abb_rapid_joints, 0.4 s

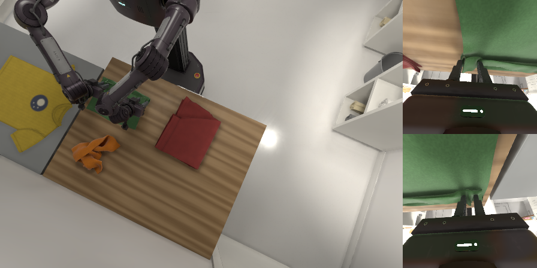R joints 97 7 -134 69 -72 54 -35, 421 -108 881, -61 2 -79, -4 -100 0, 17. L joints 97 3 -138 66 -73 57 -40, 427 108 880, -62 2 -79, -3 -100 0, 36. Torso joints 753. Base. Camera 671 532 2011, -18 -7 -98, -39 92 0
T_ROB_R: MoveAbsJ [97.1,7.0,-134.4,69.5,-72.0,54.4,-34.7], vmax, fine, tool0;
T_ROB_R: g_MoveTo 17.3;
T_ROB_L: MoveAbsJ [97.1,2.9,-137.8,65.7,-73.1,57.3,-40.2], vmax, fine, tool0;
T_ROB_L: g_MoveTo 36.0;
Set_torso [753.4];
Set_base [0.0,0.0,0.0];

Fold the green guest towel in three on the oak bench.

T_ROB_R: MoveAbsJ [103.7,15.3,-127.6,82.8,-72.2,45.9,-27.8], vmax, fine, tool0;
T_ROB_R: g_MoveTo 36.0;
T_ROB_L: MoveAbsJ [104.0,12.0,-129.7,79.8,-73.2,47.8,-32.9], vmax, fine, tool0;
